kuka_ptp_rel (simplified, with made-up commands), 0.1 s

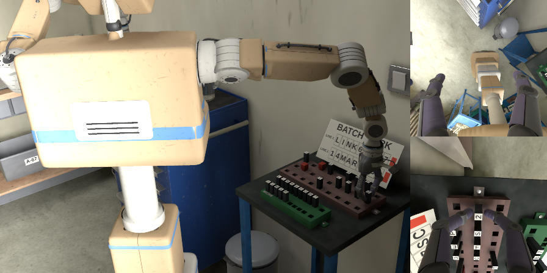R joints 49 87 -105 69 -35 15 -50, 145 -681 51, 0 0 -100, -64 77 0, 20, tips 0 -18 146, 0 18 146. L joints 126 4 -110 84 -77 37 -102, 397 98 388, 0 0 -100, 0 -100 0, 126, tips 0 75 146, 0 -74 147. Torso joints 704. Base. Camera -1059 -343 859, 89 11 -44, 9 -99 -8

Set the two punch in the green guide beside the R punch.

R: GRIP(15.2)
R: SET_thumb({thumb_x 0.0, thumb_y 3.5, thumb_z 0.0})
R: SET_index({index_x 0.0, index_y -3.6, index_z 0.0})
